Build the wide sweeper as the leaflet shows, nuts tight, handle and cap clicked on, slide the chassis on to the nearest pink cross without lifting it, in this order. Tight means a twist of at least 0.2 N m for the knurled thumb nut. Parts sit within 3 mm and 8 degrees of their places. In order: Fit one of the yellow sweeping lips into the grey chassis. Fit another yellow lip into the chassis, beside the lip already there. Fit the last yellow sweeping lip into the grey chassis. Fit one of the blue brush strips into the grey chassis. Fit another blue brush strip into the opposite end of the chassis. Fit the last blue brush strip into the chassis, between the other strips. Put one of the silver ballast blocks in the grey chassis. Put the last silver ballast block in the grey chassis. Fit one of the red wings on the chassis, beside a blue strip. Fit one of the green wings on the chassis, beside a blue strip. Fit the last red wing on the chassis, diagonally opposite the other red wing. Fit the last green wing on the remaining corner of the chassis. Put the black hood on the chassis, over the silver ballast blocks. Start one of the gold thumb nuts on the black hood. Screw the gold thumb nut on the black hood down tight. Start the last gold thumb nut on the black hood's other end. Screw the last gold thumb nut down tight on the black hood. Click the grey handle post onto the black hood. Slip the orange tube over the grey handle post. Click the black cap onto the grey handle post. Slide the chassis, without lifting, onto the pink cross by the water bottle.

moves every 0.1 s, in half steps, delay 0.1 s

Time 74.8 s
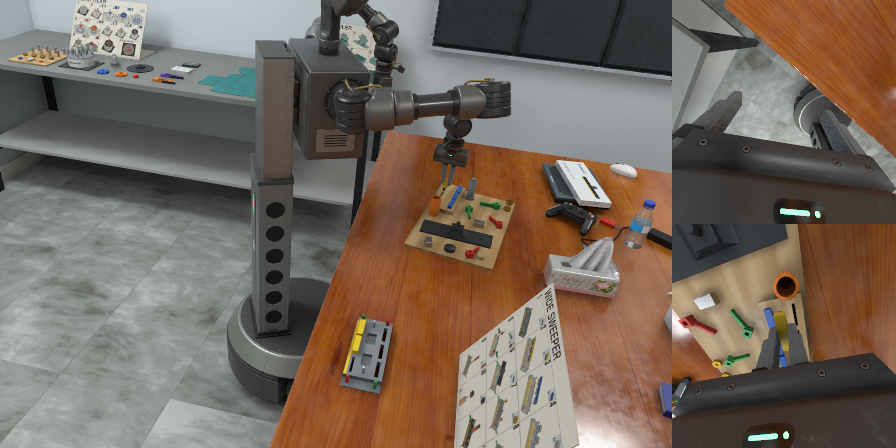C532 R607719671500600500408500539013e613625619 L557701809500600500523500403110e510592819

R482504387e495496394
R482510387500498500500e488498396
R483514390500496500500
R484516392
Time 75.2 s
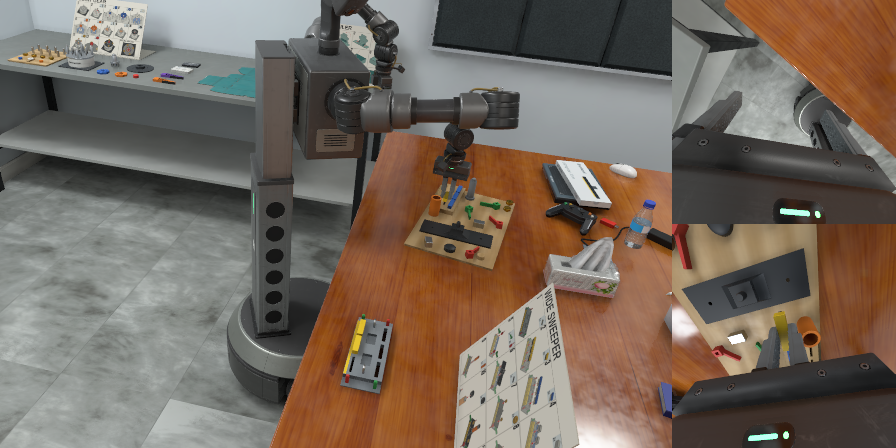C532 R603720647500600500407500537013e612624596 L557701810500600500523500403110e510592819

R484520392499498501500
R484522392
R483524393500498500500
R483528393500496500500
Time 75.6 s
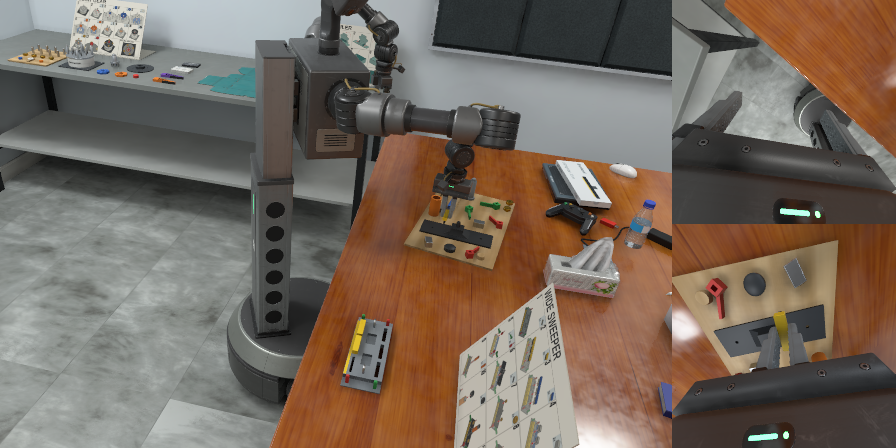C532 R600725624500600500407500536013e606628573 L557701810500600500523500403110e510592819

R483528393499496499500
R481524394
R478518392500498500500
R476512395500496500500
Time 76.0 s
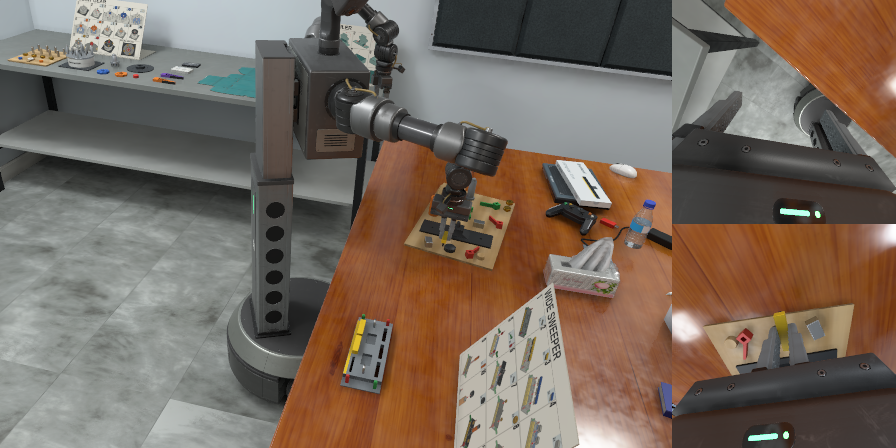C532 R595730598500600500406500533013e587635544 L557701810500600500523500403110e510592819

R469506393
R463504394
R456502398497498500500
R450500404499496501500
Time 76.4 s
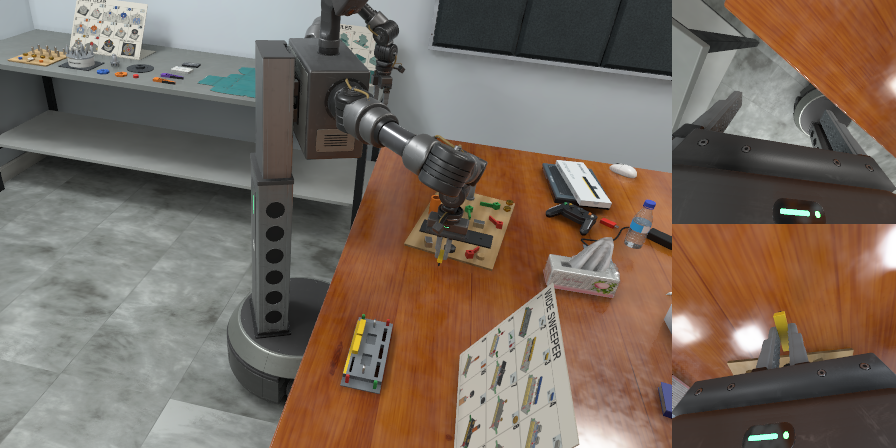C532 R588732575500600500405500531013e562638527 L557701809500600500523500403110e510592819

R443500405500496500500
R439500410
R436500410499498499500
R436500410e378492481
